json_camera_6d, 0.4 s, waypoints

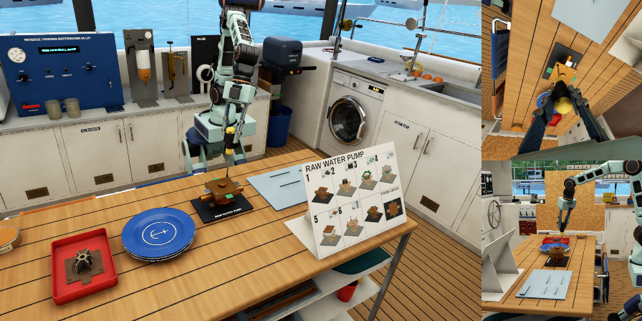R -36 -87 1102, -20 97 16, 92 24 -30, 33. Base. Camera 745, 5 -86 -50
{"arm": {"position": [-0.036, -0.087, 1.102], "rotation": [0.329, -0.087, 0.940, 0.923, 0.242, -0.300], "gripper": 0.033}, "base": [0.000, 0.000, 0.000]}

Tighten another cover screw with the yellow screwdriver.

{"arm": {"position": [-0.045, -0.100, 1.076], "rotation": [0.005, -0.141, 0.990, 0.997, 0.071, 0.005], "gripper": 0.000}, "base": [0.000, 0.000, 0.000]}
